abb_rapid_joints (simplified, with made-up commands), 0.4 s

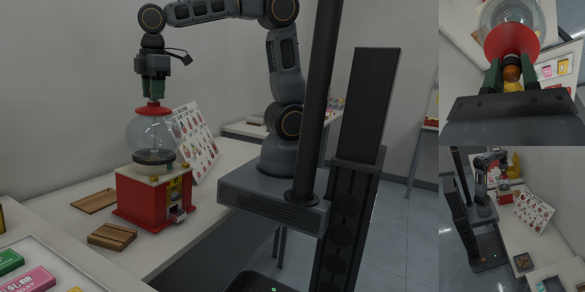R joints -43 6 99 0 75 -30, 352 274 368, 0 -1 -100, -96 29 0, 31. Torso joints 475. Base. Camera -221 855 464, 50 -82 -29, -85 -53 5
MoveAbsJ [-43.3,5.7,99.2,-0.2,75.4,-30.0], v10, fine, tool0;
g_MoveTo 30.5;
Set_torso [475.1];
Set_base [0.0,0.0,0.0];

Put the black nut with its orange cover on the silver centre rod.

MoveAbsJ [-43.2,5.8,99.2,-0.1,75.3,-8.5], v10, fine, tool0;
g_MoveTo 0.2;
Set_base [0.1,0.0,0.0];
